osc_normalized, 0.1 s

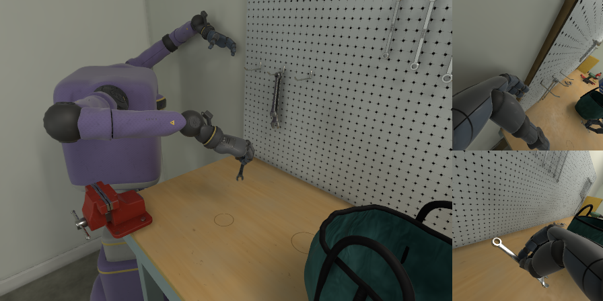R 451 -502 222, 35 35 -87, 85 -52 14, 0, tips 17 35 105, 26 44 106, 7 44 106. L 483 28 475, -12 -85 -52, -98 1 21, 83, tips 17 11 104, 26 -92 107, 7 -92 107. Camera 255 -1246 620, 17 88 -43, 98 -19 0

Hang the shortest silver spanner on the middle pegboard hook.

[0.019, 0.116, 0.083, 0.062, -0.043, -0.059, 1.00, 0.000, 0.000, 0.000, 0.000, 0.000, 0.000, 0.000, 0.000, 0.000, 0.000, 0.000, 0.000, 0.000, 0.000, 0.000, -1.00, 0.000, 0.000, 0.000, 0.000, 0.000, 0.000, 0.000, 0.000, 0.000]
